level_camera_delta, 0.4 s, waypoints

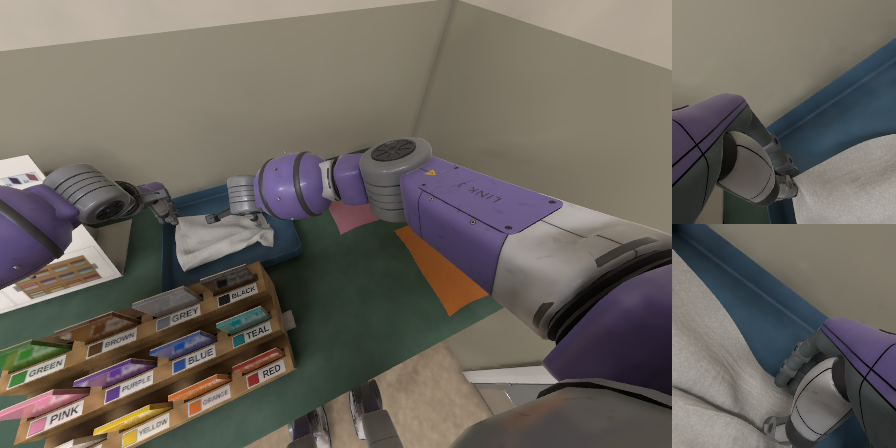R -232 522 391, -1 100 1, -41 -1 91, 32, tips 15 24 124, 21 70 126, 4 70 125, -13 70 122. L -403 447 335, -1 100 0, 39 0 -92, 0, tips 13 -38 125, 21 -49 125, 4 -48 125, -12 -47 121. Base. Head -15 55. Camera 542, 0 82 57, 100 0 0

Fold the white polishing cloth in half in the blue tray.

R501505499500500500501t500500501i501501500m500500500r500500500 L500500500t503482494i499509496m500504498r500499500 E501500
